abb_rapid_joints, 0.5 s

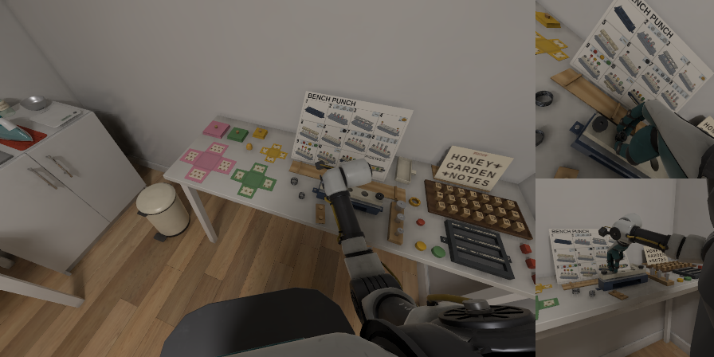R joints 13 14 92 -7 -70 31, 516 -369 884, 4 -3 -100, 87 -50 5, 15, tips 15 30 125, 24 59 126, 6 60 126, -10 43 56, -22 42 51. Torso joints 419. Base. Camera 70 -17 1517, 63 -11 -77, -17 -99 0
MoveAbsJ [13.4,13.6,91.6,-6.5,-70.0,31.2], vmax, fine, tool0;
g_MoveTo 15.1;
Set_thumb [15.2,29.8,124.6];
Set_index [24.5,59.5,125.9];
Set_middle [6.3,60.2,125.5];
Set_ring [-10.0,42.9,56.0];
Set_little [-21.9,41.6,51.0];
Set_torso [418.8];
Set_base [0.0,0.0,0.0];

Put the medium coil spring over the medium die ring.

MoveAbsJ [14.4,12.5,94.8,-6.6,-73.7,29.2], vmax, fine, tool0;
g_MoveTo 34.9;
Set_thumb [15.0,21.3,124.2];
Set_index [23.5,72.6,125.3];
Set_middle [6.3,72.4,125.0];
Set_ring [-9.9,40.3,63.9];
Set_little [-20.9,39.1,57.8];
